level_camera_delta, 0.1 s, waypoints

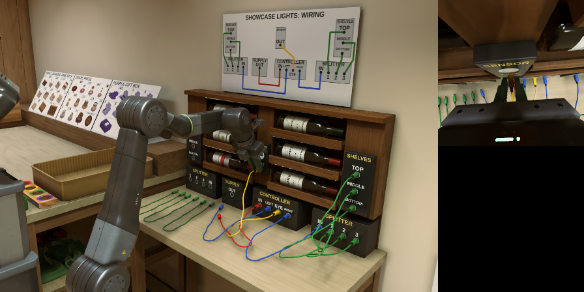R 143 432 1321, 36 86 37, 72 0 -69, 15. Base. Camera 1414, 0 26 97, 100 -1 0

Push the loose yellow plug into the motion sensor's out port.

R502500501501501499511 B500500500
